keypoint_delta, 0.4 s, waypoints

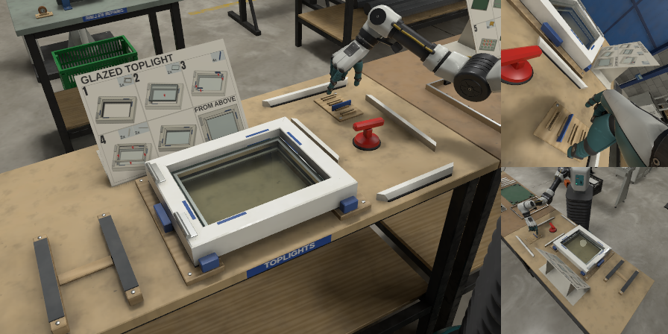R 242 729 1316, -9 98 17, -89 0 -45, 58, tips 15 -3 125, 15 97 125, 6 43 74, -10 40 66, -21 39 60. Base. Camera 1697, -4 61 79, 100 6 0

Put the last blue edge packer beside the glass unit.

R500547502494499498504499503t500503500i500495500m500500501r500501500l500500499 B500500500
